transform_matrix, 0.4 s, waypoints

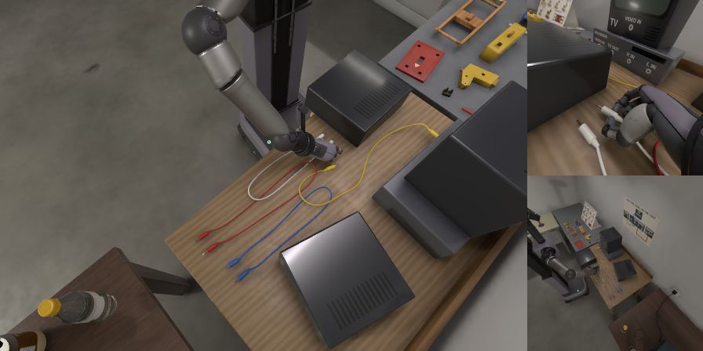R 443 -185 791, -25 53 -81, 90 44 1, 3, tips 15 27 90, 16 48 91, 6 37 54, -9 35 49. Base. Camera 697 -574 1560, -34 21 -92, 55 83 -2
matrix: -0.365 0.898 -0.247 0.443 0.724 0.441 0.531 -0.185 0.586 0.015 -0.810 0.791; gripper: 0.003; thumb: 0.015 0.027 0.090; index: 0.016 0.048 0.091; middle: 0.006 0.037 0.054; ring: -0.009 0.035 0.049
base: 0.000 0.000 0.000

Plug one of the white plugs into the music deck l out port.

matrix: -0.146 0.985 -0.094 0.457 0.763 0.173 0.623 -0.202 0.630 0.019 -0.776 0.828; gripper: 0.000; thumb: 0.015 0.030 0.090; index: 0.016 0.045 0.090; middle: 0.006 0.037 0.055; ring: -0.009 0.036 0.049
base: 0.000 0.000 -0.001
